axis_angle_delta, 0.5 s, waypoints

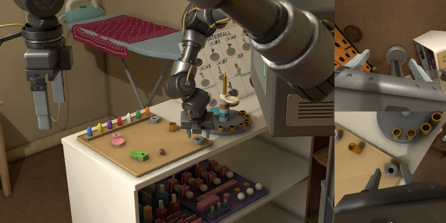R 260 -565 824, -5 -56 -83, -100 10 -1, 54. L 548 285 1301, 0 0 -100, 0 -100 0, 110. Camera 310 1188 1688, 3 -91 -40, -100 -2 -3

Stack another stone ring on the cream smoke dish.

right position: 0.0 0.0 -2.0; rotation: 0.65 -0.67 0.36 0.2; gripper: 1.6
left position: 0.0 0.0 0.0; rotation: -0.03 0.00 1.00 0.2
